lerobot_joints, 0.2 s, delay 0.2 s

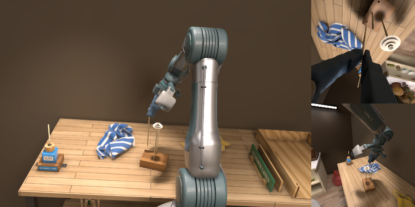R joints -4 20 104 28 58 -101, 542 133 253, 0 40 -92, -100 1 0, 3. Torso joints 261. Base. Camera -590 187 853, 90 -6 -44, -2 -100 8
{"j1.pos": -3.8, "j2.pos": 19.7, "j3.pos": 103.7, "j4.pos": 28.0, "j5.pos": 57.9, "j6.pos": -101.0, "grip.pos": 3, "t1.pos": 261.2, "forward.pos": 0.0, "left.pos": 0.0, "turn_left.pos": 0.0}

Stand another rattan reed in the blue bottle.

{"j1.pos": -12.1, "j2.pos": 15.7, "j3.pos": 102.2, "j4.pos": 27.1, "j5.pos": 57.5, "j6.pos": -85.8, "grip.pos": 0, "t1.pos": 261.2, "forward.pos": 0.1, "left.pos": -0.1, "turn_left.pos": 0.0}
